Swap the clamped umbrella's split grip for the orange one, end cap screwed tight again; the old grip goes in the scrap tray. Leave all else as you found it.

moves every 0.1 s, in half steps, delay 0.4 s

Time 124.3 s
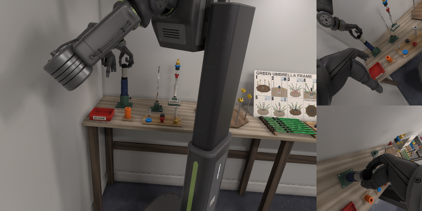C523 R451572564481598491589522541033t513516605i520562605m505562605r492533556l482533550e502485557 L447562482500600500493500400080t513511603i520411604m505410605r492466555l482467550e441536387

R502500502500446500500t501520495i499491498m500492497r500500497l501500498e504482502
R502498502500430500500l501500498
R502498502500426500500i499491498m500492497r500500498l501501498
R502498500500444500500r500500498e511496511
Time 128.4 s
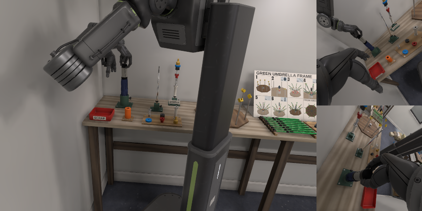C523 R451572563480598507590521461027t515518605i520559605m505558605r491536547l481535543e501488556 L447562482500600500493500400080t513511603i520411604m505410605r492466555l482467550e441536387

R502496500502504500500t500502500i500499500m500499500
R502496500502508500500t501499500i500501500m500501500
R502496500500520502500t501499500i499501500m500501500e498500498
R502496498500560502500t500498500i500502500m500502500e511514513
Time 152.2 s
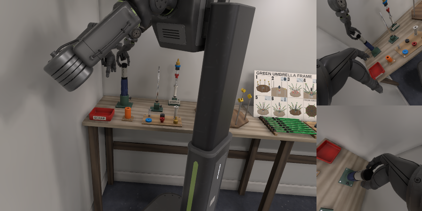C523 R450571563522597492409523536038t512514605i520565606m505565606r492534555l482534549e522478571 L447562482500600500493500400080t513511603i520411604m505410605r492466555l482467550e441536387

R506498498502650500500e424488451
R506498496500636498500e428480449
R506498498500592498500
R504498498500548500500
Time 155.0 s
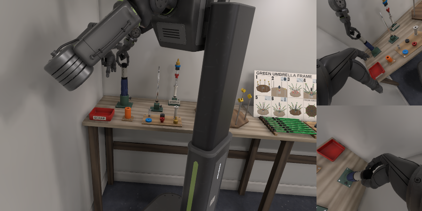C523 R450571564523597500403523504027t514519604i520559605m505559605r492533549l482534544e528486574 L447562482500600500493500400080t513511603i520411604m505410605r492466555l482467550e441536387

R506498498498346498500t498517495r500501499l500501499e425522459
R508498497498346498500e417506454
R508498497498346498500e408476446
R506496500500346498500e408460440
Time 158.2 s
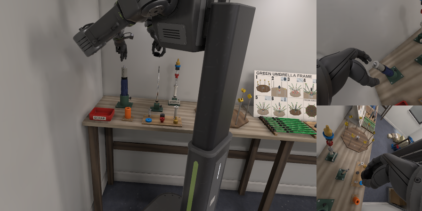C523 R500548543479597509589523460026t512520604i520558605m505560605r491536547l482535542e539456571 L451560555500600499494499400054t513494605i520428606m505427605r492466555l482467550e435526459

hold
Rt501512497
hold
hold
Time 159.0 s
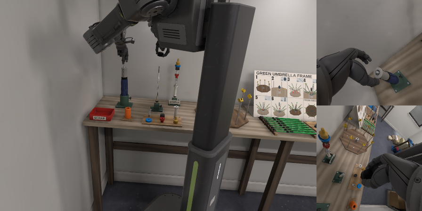C523 R504548541480598508590522462027t513520604i520559605m505560606r491536547l482535542e542457572 L451566564500600500494500400054t513494605i520428606m505427605r492466555l482467550e440525467

hold
hold
L502512498t500499500m500501500
L500528498t500495500i500504500m500505500
L500546496
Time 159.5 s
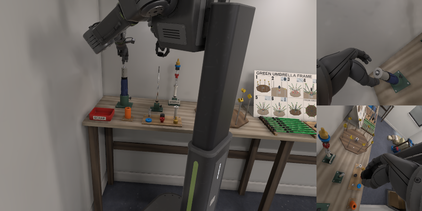C523 R503548541480598508590522462027t513520604i520559605m505560606r491536547l482535542e542457572 L451566564500600500494500400054t513494605i520428606m505427605r492466555l482467550e440525467

L500558496t500495500i500504500m500505500
L502554496t500496500i500505500m500505500
L502544496t500496500i500505500m500505500
L502526496t500496500i500505500m500505500
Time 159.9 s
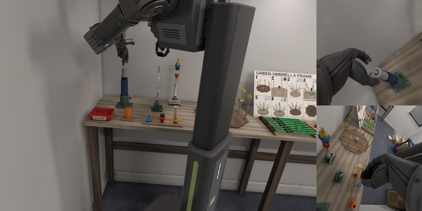C523 R503548541480598508590522462027t513520604i520559605m505560606r491536547l482535542e542457572 L451569564500600500494500400049t513492605i520430606m505430605r492466555l482467550e441526467

L500512496t500496500i500506500m500505500
Lt500496500i500506500m500505500
Lt500496500i500506500m500505500
Lt500501500i500506500m500505500
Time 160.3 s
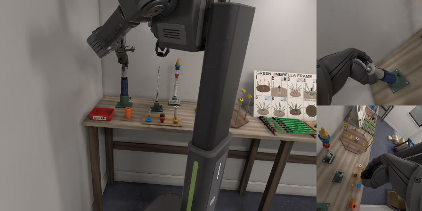C523 R503548541480598508590522462027t513520604i520559605m505560606r491536547l482535542e542457572 L451577564500600500494500400038t513487605i520435606m505436605r492466555l482467550e443529467

Lt500499500i500502500m500501500
L500490496t500491499i499504499m500503499r500500499
L500478496t501483497i499506498m500505498r500500497l500500498
L500452496t501479495i499508498m500508497l501500498
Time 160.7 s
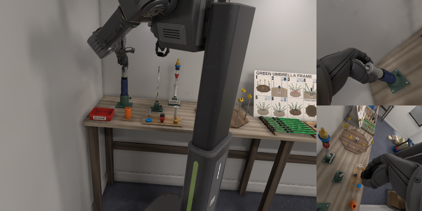C523 R503548541480598508590522462027t513520604i520559605m505560606r491536547l482535542e542457572 L451578564500600500494500400030t513484605i520442606m505441606r492466555l482467550e444530466

L502426498t501481495i499509497
L500402496t501486497i499508498r500500498l501499498
L500388494t501485497i498509498m499509497r500500498e470454504
L493394480t501483496i498509498m499510497r500500498l500500498
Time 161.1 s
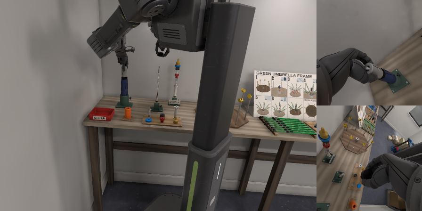C523 R503548541480598508590522462027t513520604i520559605m505560606r491536547l482535542e542457572 L451577564500600500494500400027t513483605i520443606m505442606r492466554l482467549e443529466

L485418459t501481495i498510497r500500498l500500498
L471458432r500500498
L461496406m500510496r500500498l500500498
L452526389r500499498l500499498
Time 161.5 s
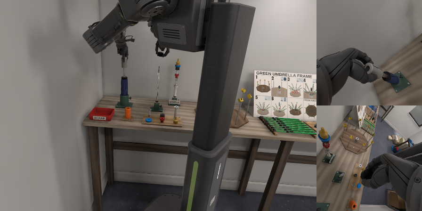C523 R503548541480598508590522462027t513520604i520559605m505560606r491536547l482535542e542457572 L451561564499600500494500400027t513482605i520443606m505442605r492466551l483467546e440525467

L450542379
L450554379
Rt500512498i500495499 L452564383
L455580393t502480495i499509498r499499499l500499500
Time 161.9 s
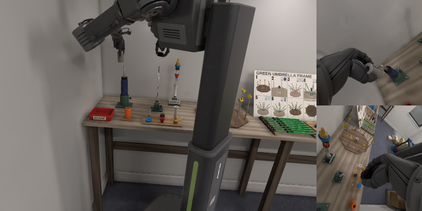C523 R503548541480598508590522462027t513520604i520559605m505560606r491536547l482535542e542457572 L446554553499600500494500400026t513482605i520444605m505443605r492466549l482467544e433522459

L459594405
L467610422
L476622440
L483630457e522532468
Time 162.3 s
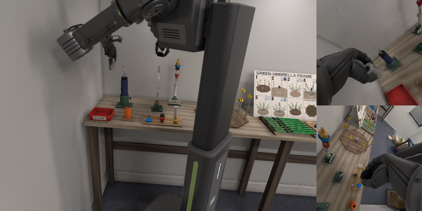C523 R503548541480598508590522462027t513520604i520558605m505560606r491536547l482535542e542457572 L437563534499600501494501400026t513482605i520444605m505443605r492465548l482466543e427528440

L492634472e525534490
L497630484
L499620492
L502600496
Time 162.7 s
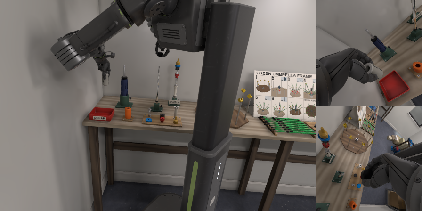C523 R503548540480598508590522462027t512520605i520558605m505560606r491536547l482535542e542457572 L432582522500600500494500400026t513482605i521444606m505443605r491465547l482465543e428533425

L502576498
L502548498
hold
hold
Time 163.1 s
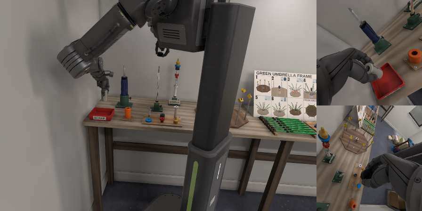C523 R503548541480598508590522462027t512520605i520558605m505560606r491536547l482535542e542457572 L430603519500600500494500400026t513482605i521444606m505443605r491465547l482465543e432539424

hold
hold
hold
hold
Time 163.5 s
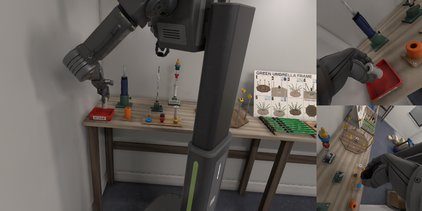C523 R503548541480598508590522462027t512520605i520558605m505560606r491536547l482535542e542457572 L430612519500600500494500400026t513482605i521444606m505443605r491465547l482465543e436542427

L502508500
L502518500
L502532498
L502542498
L502550498
L502552498
L502544498
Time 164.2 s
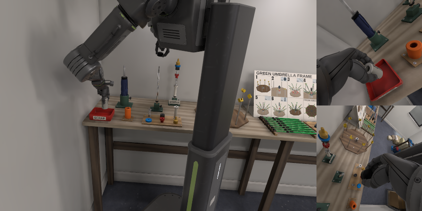C523 R503548541480598508590522462027t512520605i520558605m505560606r491536547l482535542e542457572 L430613519500600500494500400026t513482605i521444606m505443605r491465547l482465543e436542427

L502534498
Rt502512497
L502508498
hold
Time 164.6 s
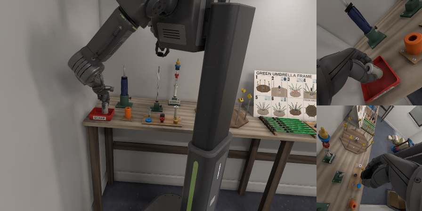C523 R503548541480598508590522462027t512520605i520558605m505560606r491536547l482535542e542457572 L430621519500600500494500400026t513482605i521444606m505443605r491465547l482465543e439545430

hold
hold
Lt500490498i499505499m500505499
L500496498t500499500i500501500m500501500
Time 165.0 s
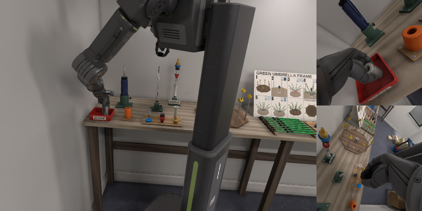C523 R503548541480598508590522462027t513520605i520558605m505560606r491536547l482535542e542457572 L431625519500600500494500400026t513482605i521444606m505443605r491465547l482465543e440546432

Lt500501500i500499500m500499500
L500492498t500501500i500498500m500498500
L502482498t500501500i500498500m500498500
L502466498t500502500i500497500m500497500
L506442498t500507500i500490500m500492500r500500502l500501502
L512424497t500511500i499486500m500488500r500501503
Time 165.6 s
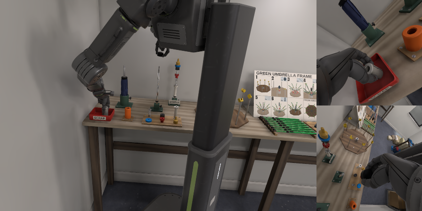C523 R503548541480598508590522462027t513520605i521558605m505560606r491536547l482535542e542457572 L430625519500600500494500400029t513484605i521443606m505442606r491465547l482465543e440546432

Rt500512497 L536424496t500508499r501502504l501502505
L564438494t500504499i499494499r500501505l500501502
L598466491m501498499
L617490488r500499503l500500501
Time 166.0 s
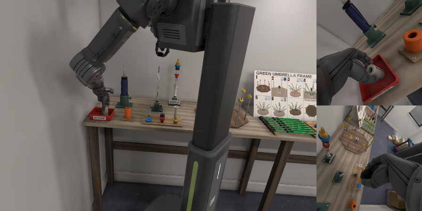C523 R503548541480598508590522462027t513520605i521558605m505560606r491536547l482535542e542457572 L431621519500600500494500400036t513487605i521439606m505438606r491465548l482465543e439545430

L623506487r500500502
L613510488
L590510492l500500501
L566508493l500500501
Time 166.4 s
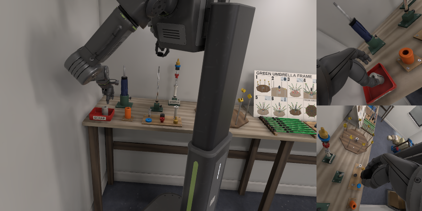C523 R503548541480598508590522462027t513520604i521558605m505560606r491536547l482535542e542457572 L439610518499600500494500400054t513494604i520428605m505428606r492466553l481467547e438545424

L538504495l500500501
Ll501500501
hold
hold
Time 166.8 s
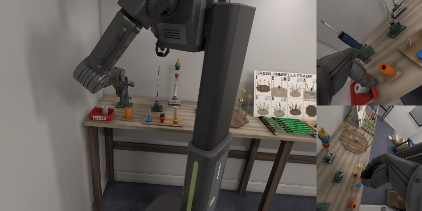C523 R503548541480598508590522462027t513520604i521558605m505560606r491536547l482535542e542457572 L458611517499600500494500400054t513494604i520427605m506428605r492466555l482467548e446551421

Ll500500501
hold
L502506498t500493500i500506500m500505500
L502520500
L502538500m500505500
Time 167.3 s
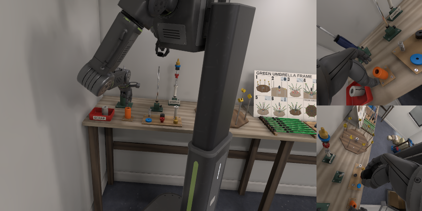C523 R503548541480598508590522462027t513520604i521558605m505560606r491536547l482535542e542457572 L462612516500600500494500400054t513494604i520427605m506428605r492466555l482467550e448552421

L502554500t500495500i500505500m500505500
L502558498t500496500i500505500m500505500
L502550498i500505500m500505500e509504515
L502534498t500496500i500504500m500505500
Li500504500m500505500
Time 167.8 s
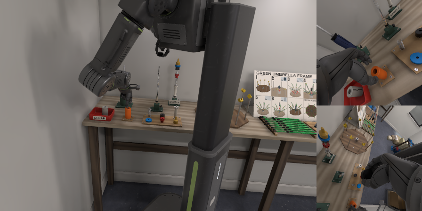C523 R503548541480598508590522462027t513520604i521558605m505560606r491536547l482535542e542457572 L463616517500600500494500400042t513488604i520433605m506433605r492466555l482467550e449553422

Lt500497500i500504500m500505500
Lt500497500i500504500m500499500
Lt500502500i500504500m500499500
Lt500498500i500501500m500502500
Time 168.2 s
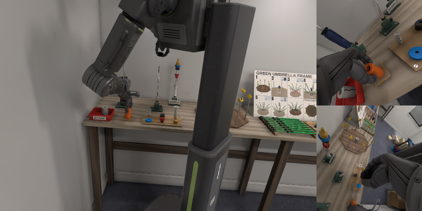C523 R503548541480598508590522462027t513520604i521558605m505560606r491536547l482535542e542457572 L463624517500600500494500400032t513484604i520439605m506439605r492466555l482467550e451554424

Lt501491499i499503499m500506499r500500498l500500498
L500486498t500492499
L500468498t500491498i499504499r500500497l501500498
L500438498t500490498i500505499m499506498l501499498
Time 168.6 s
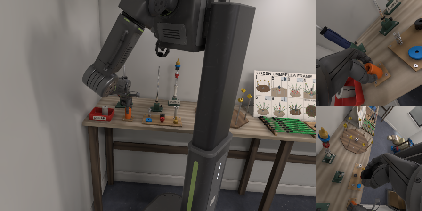C523 R503548541480598508590522462027t513520604i521558605m505560606r491536547l482535542e542457572 L463624517500600500494500400030t513484604i520442605m506439605r492466555l482467550e451554424

L502414498t501489498r500500498
L502388498t501488498i500506499m499508498r500500498l500500498
L502370498t501486497i499507499m500509498r500500498l500500498
L500360500t501484496i499508498m500509497r500500498
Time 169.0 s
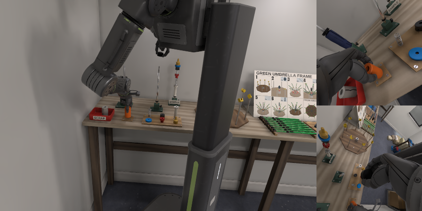C523 R503548541480598508590522462027t513520604i521558605m505560606r491536547l482535542e542457572 L463621517500600500494500400028t513482604i519442605m506441605r492466553l482467548e451554424

L500358502t501482496i499508498m500510497r500500498l500500498
L497358512r500499498
L496360522l500499498
L491366541t501483495m500510496r500499499e458458563
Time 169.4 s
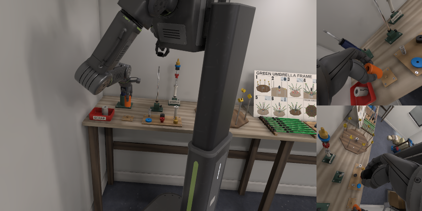C523 R503548541480598508590522462027t513520604i521558605m505560606r491536547l482535542e542457572 L463603517499600500494500400026t513482604i520443605m505441606r492466550l482466545e446551421

L488374557e445438582
L481390579e441416598
L477404596r500499499e445404608
L471424610e466410611
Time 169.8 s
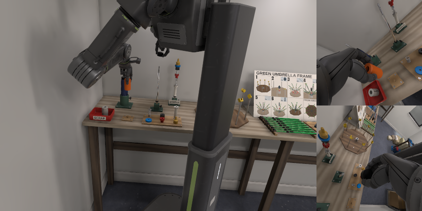C523 R503548541480598508590522462027t513520604i521558605m505560606r491536547l482535542e542457572 L462580519499600500494500400026t513481605i520444605m505441606r492466548l482466543e440546423

L470438620e492426611
L468448624e514440609
L468456622
L473474610
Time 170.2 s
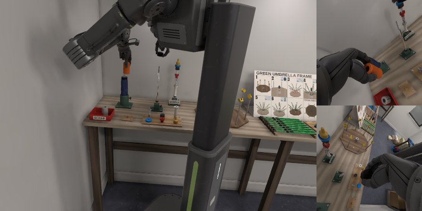C523 R503548541480598508590522462027t513520604i521558605m505560606r491536547l482535542e542457572 L459562533500600500494500400026t513481604i520444605m505442605r492465547l482465543e431535438

L478496592
L484518559
L490530531
L497528508
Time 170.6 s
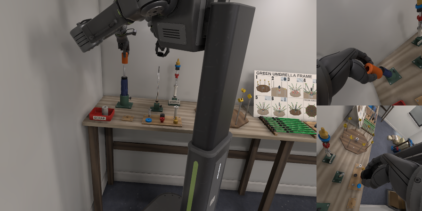C523 R503548541480598508590522462027t513520604i521558605m505560606r491536547l482535542e542457572 L453554553500600499494499400026t513481604i520444605m505442605r492465547l482465543e432523457

Rt499511498i499494499 L500516500
hold
hold
Rt501512497
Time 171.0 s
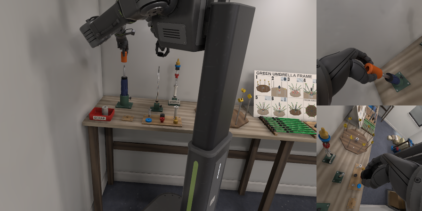C523 R503548541480598508590522462027t513520604i521558605m505560606r491536547l482535542e542457572 L451556564500600499494499400026t513481604i520444605m505442605r492465547l482465543e437520467

hold
L500504496
L500512498
L498522498
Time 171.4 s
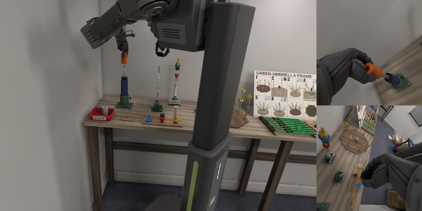C523 R503548541480598508590522462027t511519605i520558605m505560606r491536547l482535542e542457572 L451557564500600500494500400026t513481604i520444605m505442605r492465547l482465543e438521467

L500530500
L500542498
L502556498
L502568496
L502574496
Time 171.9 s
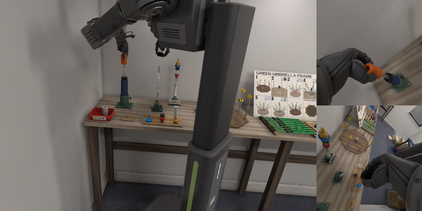C523 R503548541480598508590522462027t512519604i520558605m505560606r491536547l482535542e542457572 L451559564500600500494500400026t513481604i520444605m505442605r492465547l482465543e438521467

L500568498
Rt502512497 L500556498
L500536498
L500520498t499481495i499506498m500508497r499499500
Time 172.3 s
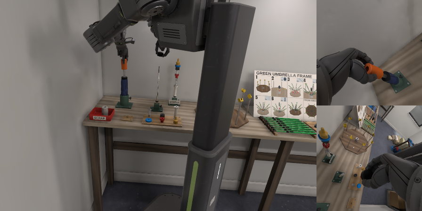C523 R503548541480598508590522462027t512519604i520558605m505560606r491536547l482535542e542457572 L451568565500600500494500400026t513482604i520444605m505442605r492465547l482465543e441525467

hold
L498502498
hold
hold
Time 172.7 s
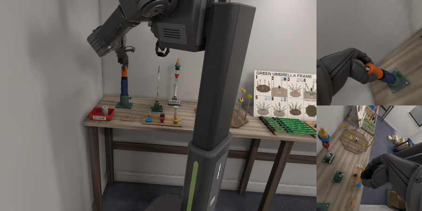C523 R503548541480598508590522462027t512520604i520558605m505560606r491536547l482535542e542457572 L451578564500600500494500400026t514482604i520444605m505443605r492465547l482465543e444529467

Lt499491498i499503499m500504499
L498500498t500499500i500500501m500501500
L498498498t500501500i500499500m500499500
L498494498t500501500i500498500m500498500
L500482498t499501500i500498500m500497500
L500466496t499502500i500497500m500497500
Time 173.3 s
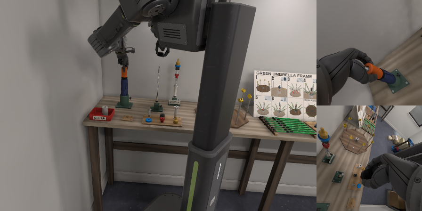C523 R503548541480598508590522462027t513520604i520558606m505560606r491536547l482535542e541457572 L451579564500600500494500400026t514483604i520444605m506443605r491464547l482465543e444529467

L502442494t499507500i500490500m500491500r500502502l500500502e480478499
L501424488t499514499i500485500m500486500r500501502l500501503e472472494
L502418468t499511500i500486500m500487500r500502505l501502505e460476477
R498500498 L502428444t500505500i500491500r500500504e455486457
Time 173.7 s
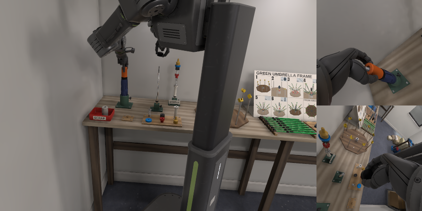C523 R503548541480598508590522462027t513520604i520558605m505560606r491536547l482535542e542457572 L451578565500600500494500400031t514486604i520442605m506441605r491464547l482465543e444529467

R488502501 L502454418r500500503l500500503
R474504506502504500500 L503482400t500499500r500500502l500500501
R455506515502508500500 L504508383l500500501
R436510524500512500500 L505522373r500500502
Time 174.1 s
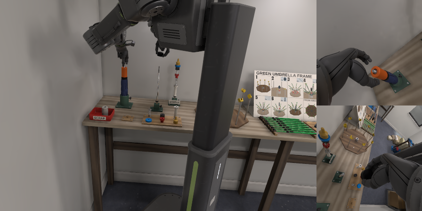C523 R503548541480598508590522462027t513520604i520558606m505560606r491536547l482535542e542457572 L451567563499600500494500400056t513497604i520428605m506428605r491465550l482466546e439525466

R414516534500514500500e441524492 L505536367l501500501
R399518541500516500500t502514497i498493498e429528487 L505546367r500500501
R389520546502518502500t502515496m500492497e423534483 L505554369
R385520546502520502500t502517496i498491498m500491497e423544481 L505560373r500501501l500500501
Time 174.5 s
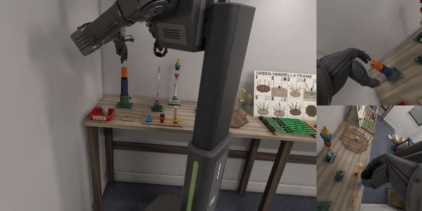C523 R500548542480598509589522460027t513520604i520558606m505560606r491536547l482535542e539458572 L451562549499600501494501400060t513497604i520425605m506425605r491466553l482467549e432527453

R385520546502520502500i499491497e422550477 L506558385
R385520546500520502500e418552470 L505554399
R387522548500520502500e415560464 L505542421
R391526546500520502500e415564456 L504530444
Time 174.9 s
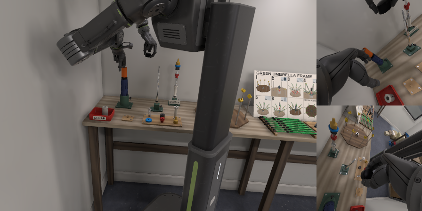C523 R484551549482598510585521452026t513520604i520558605m505559605r491536547l482535542e529463570 L452569528499600501494501400060t513497604i520425605m506425605r491466555l482467550e428532433

R408538538502516504500e419566453 L504518466
R430550529502512504500e430560451
R459554519 L504502494
R481546509
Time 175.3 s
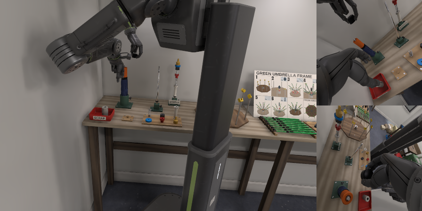C523 R465555557484598512579520443026t513520604i520558605m505559605r491536547l482535542e516471566 L452578510499600501494500400060t513497604i520425605m506425605r491467556l482467550e428533415

R496528502
Rt501515497i499494499m500493498
Rt501512497i499495499m500494498
R502500500
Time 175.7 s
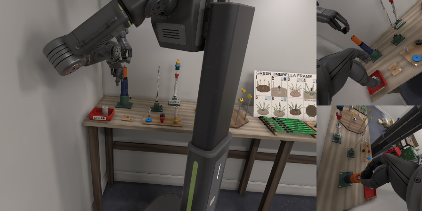C523 R451563563484598513574521436026t513520604i520558605m505559605r491536547l482535542e504481558 L452580506500600500494500400060t513497604i520425605m506425605r491467556l482467550e429533411

hold
Rt500512497
hold
hold
